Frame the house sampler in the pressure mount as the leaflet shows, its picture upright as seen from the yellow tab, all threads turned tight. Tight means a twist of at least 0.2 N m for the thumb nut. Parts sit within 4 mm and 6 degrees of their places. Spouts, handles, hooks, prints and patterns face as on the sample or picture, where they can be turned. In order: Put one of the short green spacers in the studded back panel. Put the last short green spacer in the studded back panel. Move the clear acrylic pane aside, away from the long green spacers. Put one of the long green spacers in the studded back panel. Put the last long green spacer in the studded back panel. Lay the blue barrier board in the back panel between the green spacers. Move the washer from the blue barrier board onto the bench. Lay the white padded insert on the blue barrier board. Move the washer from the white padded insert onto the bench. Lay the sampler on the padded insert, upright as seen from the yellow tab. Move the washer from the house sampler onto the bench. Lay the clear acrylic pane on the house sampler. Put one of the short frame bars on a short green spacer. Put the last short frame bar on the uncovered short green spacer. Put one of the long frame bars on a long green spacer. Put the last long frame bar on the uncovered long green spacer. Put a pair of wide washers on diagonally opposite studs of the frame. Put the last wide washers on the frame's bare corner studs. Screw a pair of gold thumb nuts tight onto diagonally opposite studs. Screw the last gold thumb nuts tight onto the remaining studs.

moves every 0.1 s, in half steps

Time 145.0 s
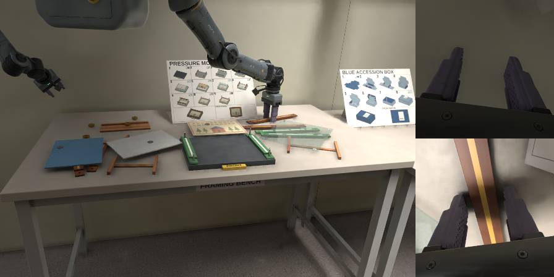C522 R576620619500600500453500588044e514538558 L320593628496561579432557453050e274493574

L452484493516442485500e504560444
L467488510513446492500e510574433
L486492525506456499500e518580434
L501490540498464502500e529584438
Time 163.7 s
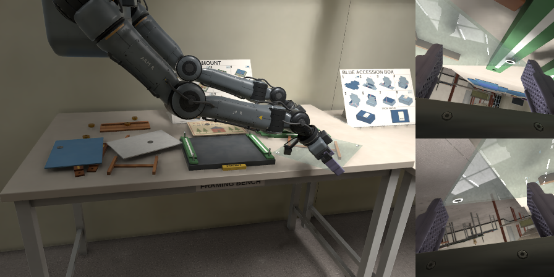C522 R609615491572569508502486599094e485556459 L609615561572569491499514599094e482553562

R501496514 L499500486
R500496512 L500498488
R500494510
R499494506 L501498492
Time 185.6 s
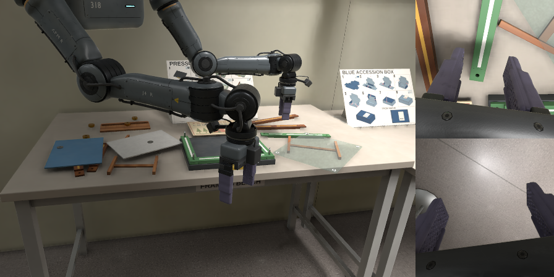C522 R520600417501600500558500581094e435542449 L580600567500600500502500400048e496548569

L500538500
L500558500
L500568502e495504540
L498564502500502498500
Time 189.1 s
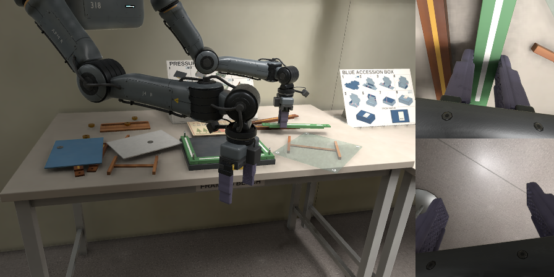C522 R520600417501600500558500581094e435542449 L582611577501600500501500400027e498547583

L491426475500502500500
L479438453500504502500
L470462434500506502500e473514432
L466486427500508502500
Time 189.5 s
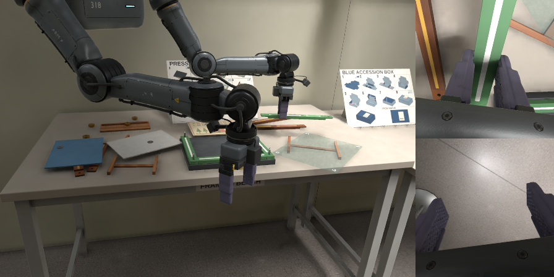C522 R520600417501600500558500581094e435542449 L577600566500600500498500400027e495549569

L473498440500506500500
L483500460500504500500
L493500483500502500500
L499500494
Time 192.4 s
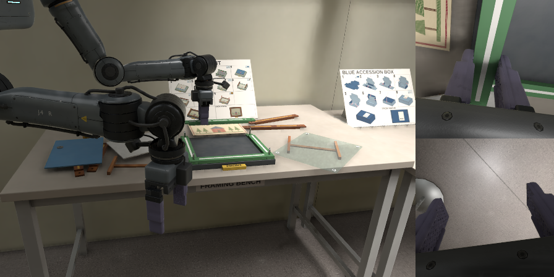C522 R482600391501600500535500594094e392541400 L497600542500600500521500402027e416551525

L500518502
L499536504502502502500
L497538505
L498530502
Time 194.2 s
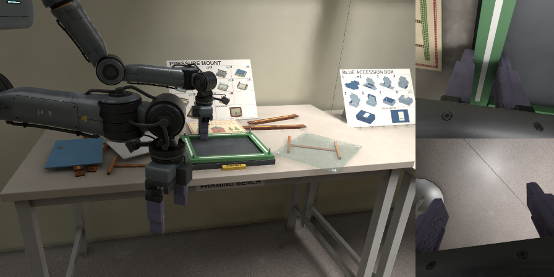C522 R482600391501600500535500594094e392541400 L497615543499600500521501402027e415550536

hold
L498504500502500498513
hold
hold
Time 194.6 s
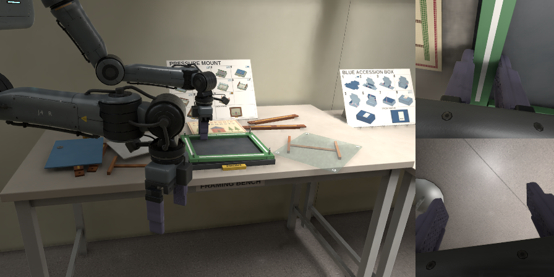C522 R482600391501600500535500594094e392541400 L497615543499600501521501402027e415550536

hold
hold
hold
hold
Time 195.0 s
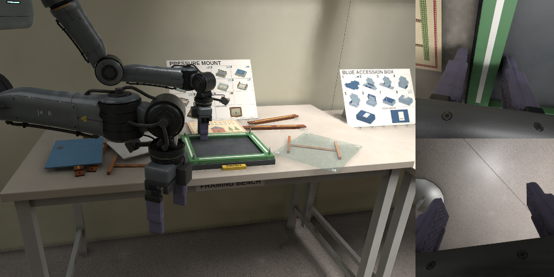C522 R482600391501600500535500594094e392541400 L497616543499600501521501402040e414551537

hold
L500494500500500500494
L500490500500500500460
hold
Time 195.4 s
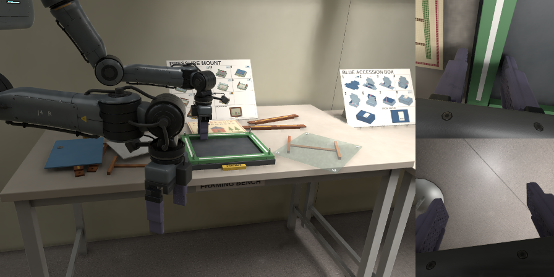C522 R482600391501600500535500594094e392541400 L497614543500600501521501402040e414551536

hold
hold
hold
hold
L500498500
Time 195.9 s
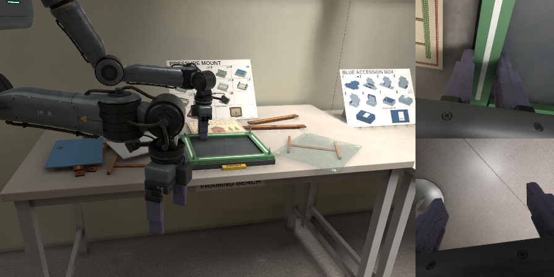C522 R482600391501600500535500594094e392541400 L497614543500600501521501402027e414551536

hold
hold
L500500500
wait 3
L502500502
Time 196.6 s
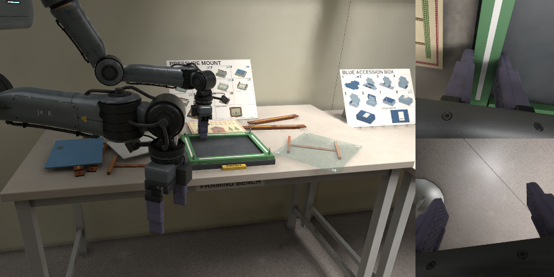C522 R482600391501600500535500594094e392541400 L497614543500600501521501402027e414551536

L503500504
hold
L501502504
L501504504
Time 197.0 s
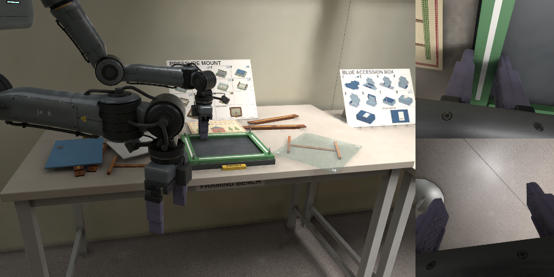C522 R482600390501600500535500594094e392541400 L497614543500600501521501402027e414551536

L501506504
L501508504
L498508502
L498508500
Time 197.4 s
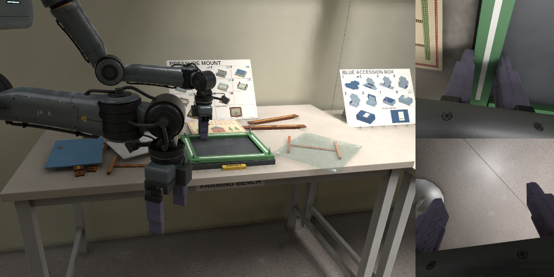C522 R482600391501600500535500594094e392541400 L497615543500600501521501402027e414551536

hold
hold
hold
L498508500500500502517
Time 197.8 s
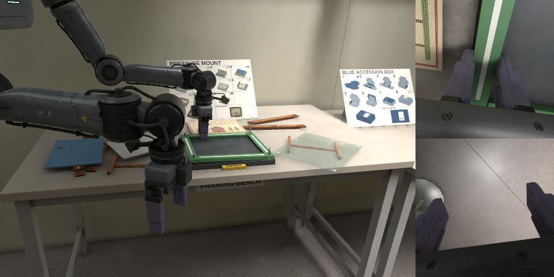C522 R482600391501600500535500594094e392541400 L497615543500600501521501402027e414551536

hold
hold
hold
hold
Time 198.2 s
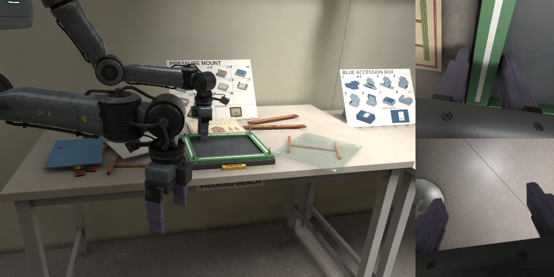C522 R482600391501600500535500594094e392542400 L497616543499600501521501402044e414551536

hold
hold
L500498500
L500490500
L500474500
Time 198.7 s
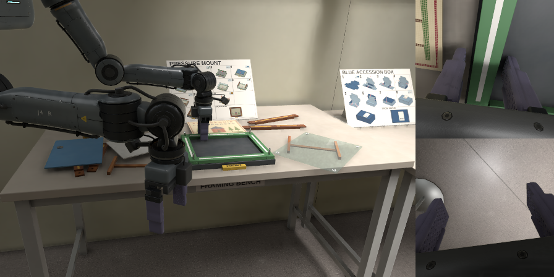C522 R482600391501600500535500594094e392541400 L497615543499600501521501402044e414551536

L487460494
L465454486
L437466479
L414486475
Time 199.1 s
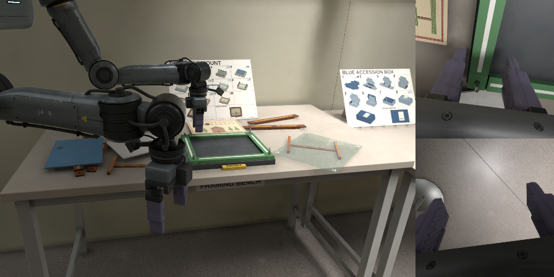C522 R482600391501600500535500594094e392541400 L492606541500600501521501402044e410554524

L402498473
L401502471
L407506472e414514451
L416514475e406514475
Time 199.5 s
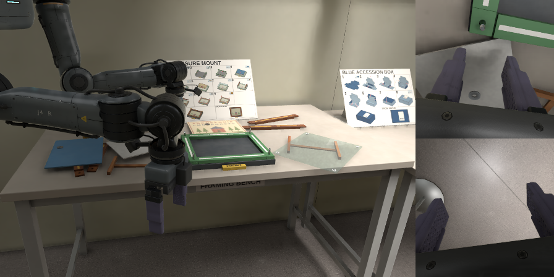C522 R482600391501600500535500594094e392541400 L469606534500600501521501402044e392558509

L438528483e420512507
L470544491
L491544498
L500532500
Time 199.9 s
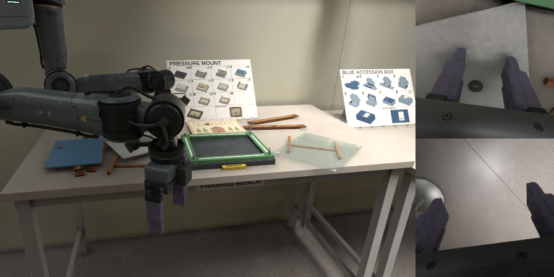C522 R482600391501600500535500594094e392541400 L460614532499600501521501402044e380560514

L498520498
L493510497
L489506498
L483506497
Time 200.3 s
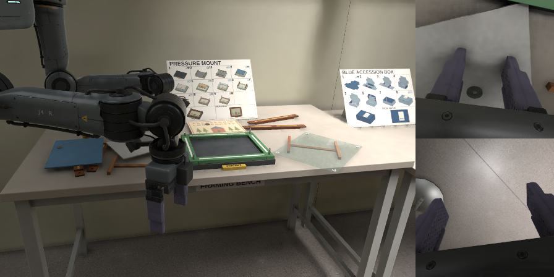C522 R483600391501600500535500594094e392541400 L460616531500600501521501402044e378560516

L483506497
L491506498
hold
hold
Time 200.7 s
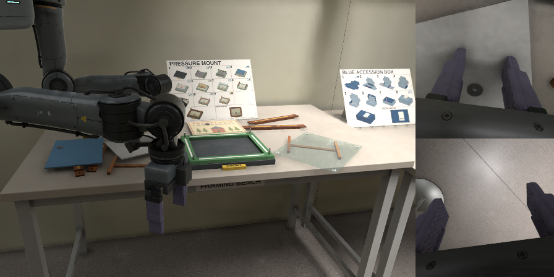C522 R482600391501600500535500594094e392541400 L458617531499600501521501402044e377561516

hold
R500496500 L498496498
R500484500e500484500 L500484500e498484502
R500468500e500466500 L502468500e499466504
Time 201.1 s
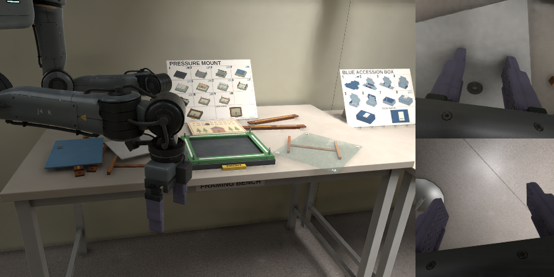C522 R482598391501600500535500594094e392540400 L458615531499600501521501402044e377559515

R500454500e500458500 L502454500e500458500
R500448500e500460500 L500448500e502458489
R500454500e500460500 L498452500e502460491
R500460500e500460500 L500460500e500460500
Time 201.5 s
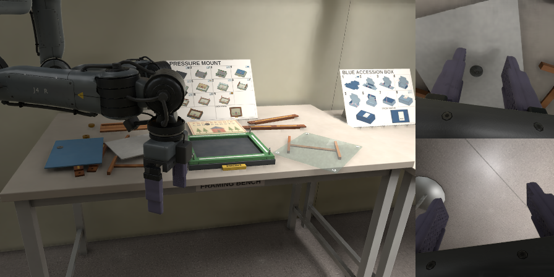C522 R482587391501600500535500594094e392531400 L458604531499600501521501402044e377550514

R500462500e500460500 L500462502e501460504
R500466500e500460500 L500466502e499460508
R500476500e500462500 L500476500e497464517
Le498482513
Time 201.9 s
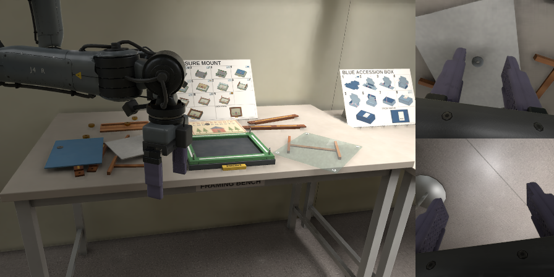C522 R482580391501600500535500594094e392522400 L458597531499600501521501402044e377541516

hold
hold
hold
hold
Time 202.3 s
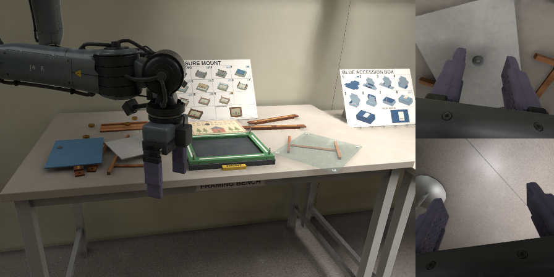C522 R482580391501600500535500594094e392522400 L458597531499600501521501402044e377541516

R500518500500500500460 L500502500500500500506
R500542500500500500460 L502508498
R500566500500500500460 L502510498
R500578502 L502510498498500498500
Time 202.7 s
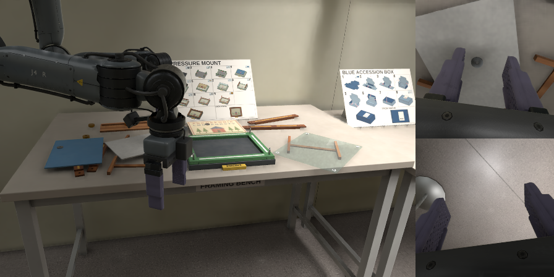C522 R482589391500600500535500594081e393521399 L458598531499600501521501402050e377541518

R498566500500500500468 L502510498
R500544500 L502508498
R500524500
hold
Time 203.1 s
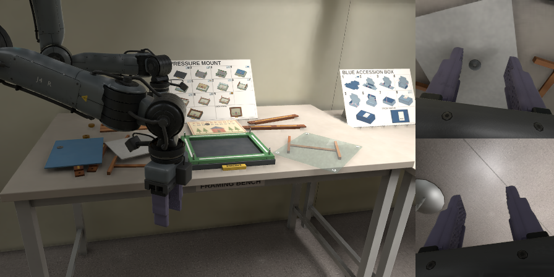C522 R482600391500600500535500594049e396518399 L459600530500600500521500402050e376541519

hold
hold
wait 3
B500501500
B495505500
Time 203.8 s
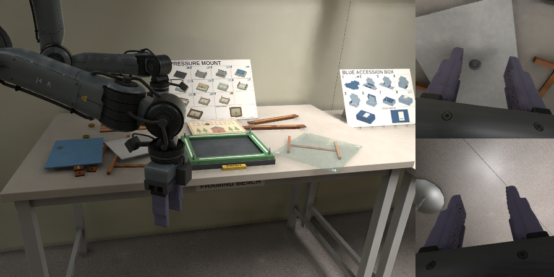C522 R482600391500600500535500594049e396518399 L459600530500600500521500402050e376541519

L500500502 B487514500
B478523499
B470531499
B464538499
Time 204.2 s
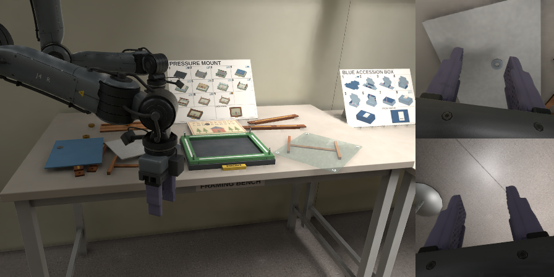C522 R476600402500600500535500594049e390518410 L453600542500600500521500402050e371541531

B460542499
B458544499
B458543500
B461540500
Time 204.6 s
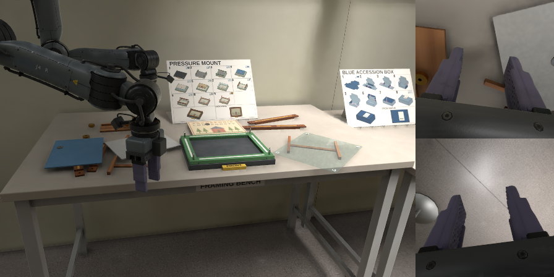C522 R464600426500600500535500594049e378518434 L441600566500600500520500402050e359541555

B465536499
B472530499
B480521499
B488512500
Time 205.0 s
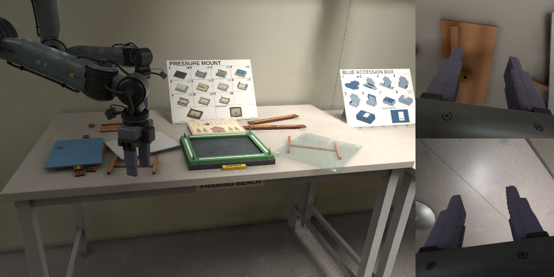C522 R456600443500600500535500594049e370518451 L433600583500600500520500402050e351541571

hold
hold
hold
hold
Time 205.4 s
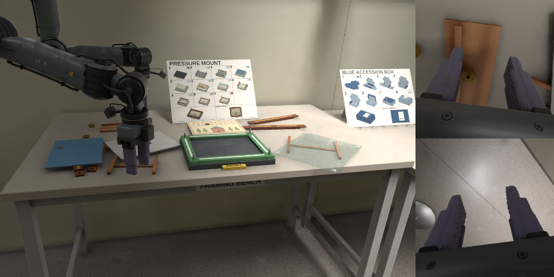C522 R456600443500600500535500594049e369518452 L433600583500600500520500402050e350541573

hold
hold
hold
R481500508500490500500 L495500493500496500500
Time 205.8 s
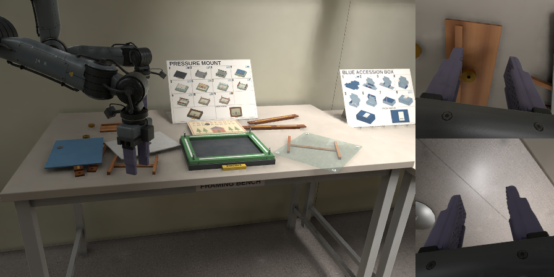C522 R455600444500600500535500594049e369518452 L433600583500600500520500402050e350541573

R460500513500480500500 L487500486500490500500
R431504521500468500500 L475502476500484500500
R414502528500460500500 L471502467500478500500
R404502532500456502500 L466500459500474500500
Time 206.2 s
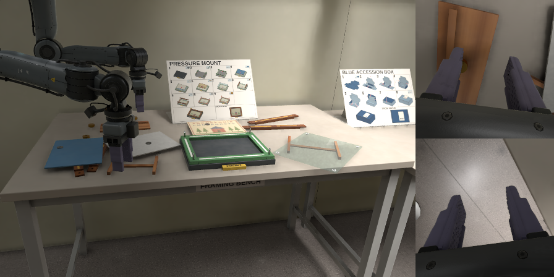C522 R442600448501600500513500599049e353530454 L428600578500600500532500405050e345541572

R405502534500452502500 L463500456500472500500
R404502532500452500500 L461500454500470500500
R404502532500454500500 L461500454500468500500
R404502532500454502500 L461500454500468500500
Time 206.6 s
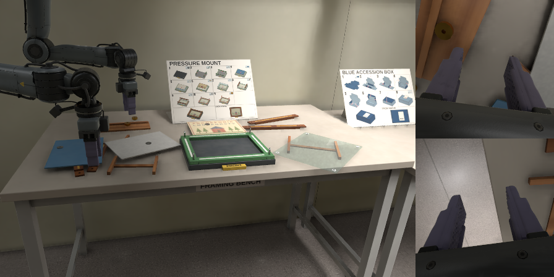C522 R420600455501600500477500597049e331539459 L420600568500600500553500415050e335540574

R407502533500454502500 L461500454500470500500
R407500533500454500500 L461502452498470500500
R406500531500452500500 L461502452498468500500
R406502531500454502500 L461500454500468500500
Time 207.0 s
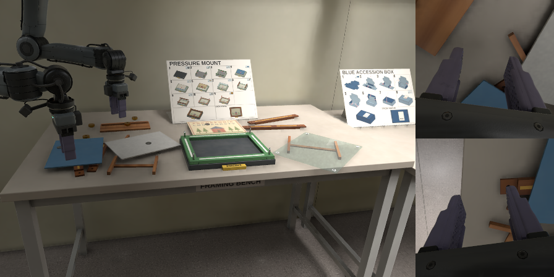C522 R399600463501600500444500583049e311541463 L411600557500600500572500431050e327538579

R407502533500454502500 L463500456500470500500
R408500533500454500500 L466500459500474500500
R414500528500458500500 L471500465500478500500
R433502522500466502500 L481500475498484500500
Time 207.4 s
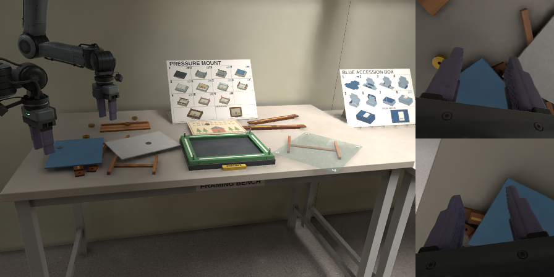C522 R381600469501600500421501561049e293539464 L404600549500600500584500445050e325537587

R456502516500478502500 L489500486498490500500
R479500508500490500500 L495500493
hold
L502500500500500500500
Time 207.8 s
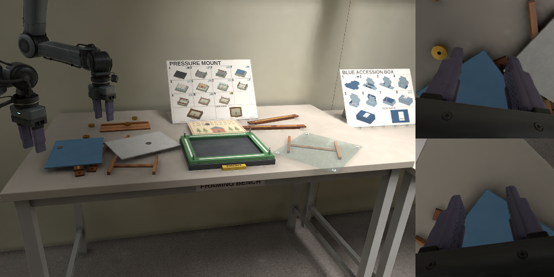C522 R372600471500600500413500549049e288538462 L402600546500600500587500451050e324537588

L502500500
hold
hold
R506522509506498497500 L495522493496500503500
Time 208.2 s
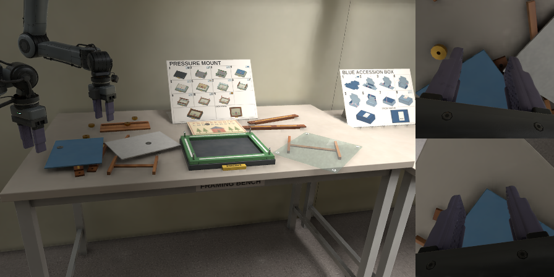C522 R373601472501600501413500549049e288538462 L402601546500600499587500451050e324537588

R511544518509498496500 L489546484491498506500
R514562520511500496500 L488562480489498506500
R514572520511498494500 L489570482491500504500
R508562511 L492562491494500503500
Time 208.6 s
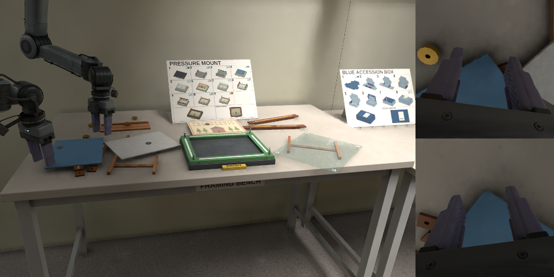C522 R376615476504600508412500548049e292538451 L399615542496600493587500452050e326537587

R501544504502500498500 L497544496
R501524506 L499522494
R504508509 L496508491
R506502511 L494502489
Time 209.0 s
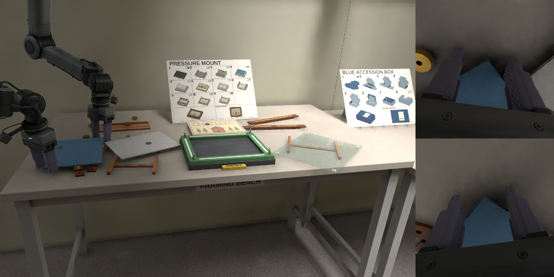C522 R376619477504600508412500548049e295538446 L399619541495600492588500452050e329538589

R504500511 L496500491
L497498492
L499498492
R499500508502498500496 L499500492498500500496
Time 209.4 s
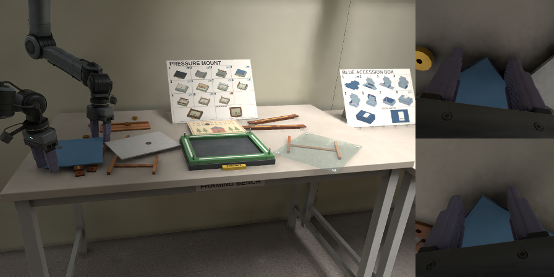C522 R376619478504600507413500549050e295538446 L398619540495600493587501452051e329538590

hold
hold
hold
hold
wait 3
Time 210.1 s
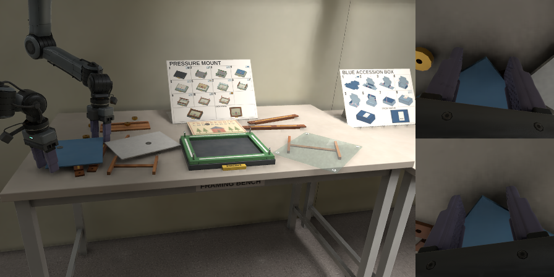C522 R376619478504600507413500549050e295538446 L398619540495600493587501451051e329538590

R501484508 L499482494
R501464508 L499464494
R501446508 L499446492
R501434508504498499506 L497434492498498500500
